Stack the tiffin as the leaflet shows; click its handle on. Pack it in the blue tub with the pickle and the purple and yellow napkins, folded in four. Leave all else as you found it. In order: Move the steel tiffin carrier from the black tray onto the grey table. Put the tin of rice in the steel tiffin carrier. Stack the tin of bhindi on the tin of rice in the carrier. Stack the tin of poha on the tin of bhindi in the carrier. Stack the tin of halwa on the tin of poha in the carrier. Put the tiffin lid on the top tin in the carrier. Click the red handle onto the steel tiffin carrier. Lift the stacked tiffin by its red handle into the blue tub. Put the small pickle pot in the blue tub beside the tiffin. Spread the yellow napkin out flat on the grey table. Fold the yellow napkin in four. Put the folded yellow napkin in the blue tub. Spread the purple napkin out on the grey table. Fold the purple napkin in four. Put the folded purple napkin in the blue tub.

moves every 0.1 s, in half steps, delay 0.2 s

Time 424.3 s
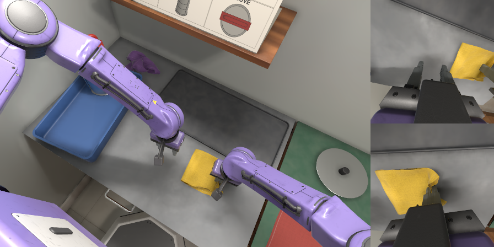C563 R539699294491600504591509461003e575589236 L494681316500600500591500460045e433570333

R478462511500500502500
R476460512503500503500
R474462512503500505500
R474462512503500505500e502484500
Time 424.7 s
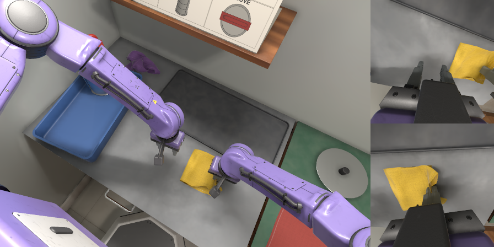C563 R537695295491600503591509461003e574586237 L494681316500600500591500460045e433570333

R476468512501500506500e501492498
R480472509
R487482505
hold
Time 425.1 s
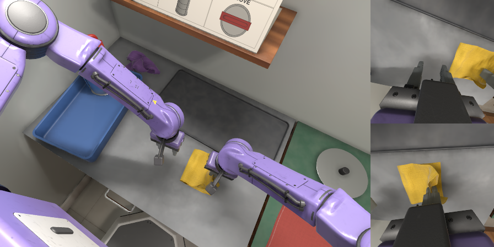C563 R533689297489599505591512461003e574583237 L494681316500600500591500460045e433571333

hold
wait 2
R495492503500500502500 L491500504
R487484505503500503500 L481500509
R480474509 L468500514
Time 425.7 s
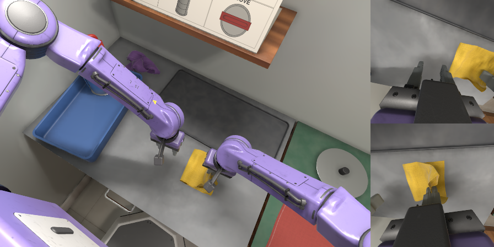C563 R531686298488599505591513461003e574582237 L494681316500600500591500460045e433570333

R474470510503500505500 L461500516
R472466513501500506500 L457500518
R472466513501500506500 L456500521500502500500
R472466513501500506500 L454500521e455496509
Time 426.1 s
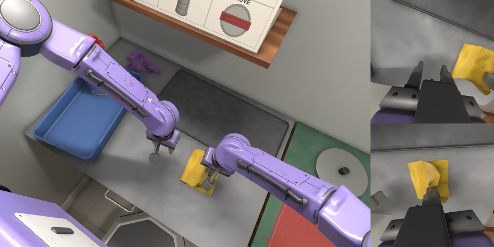C563 R528683299486599507591516461003e574581238 L490681318500600500591500459045e429569333

R472466513503500505500e498492499 L455500519e453500509
R469468516504500507500 L459500518
R466472514 L466500514
R465476517503500505500 L480500509
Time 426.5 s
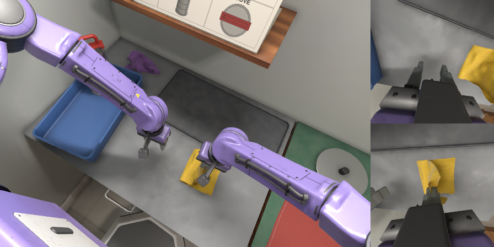C563 R524678301483598507590519461003e573578238 L483681321500600500591500459045e422569335

R463480517503498505500
R461482518504498507500
R461484518
R461490518501500506500e484506520
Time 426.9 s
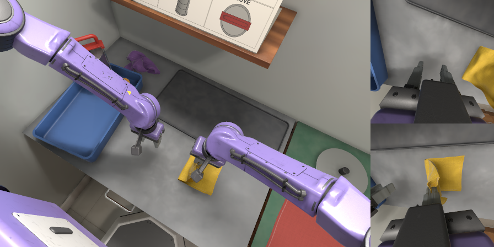C563 R518673304479597509590523462003e572577240 L478681323500600500591500459045e418568335

R462500515e484512520
R468510512
R480516509503500503500
R498520500503500505500
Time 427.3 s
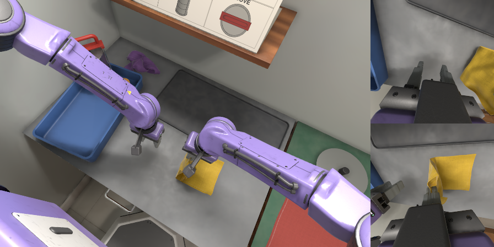C563 R511671307476597510589526462003e570578243 L478681323500600500591500459045e418568335

R516520490503500505500
R529518485503500505500 L500498500
R533518482504500507500
R533522482504500507500
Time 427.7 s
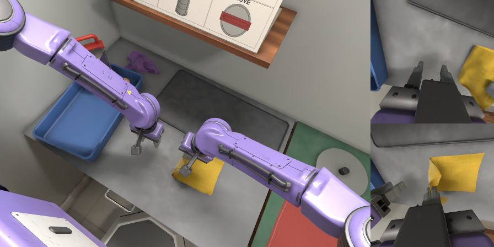C563 R510674307474596511588528463003e570580243 L478681323500600500591500459045e418568335

R531526484502500508500
R532528486501500506500
R530530487501500506500e518530471
R530530487503500505500
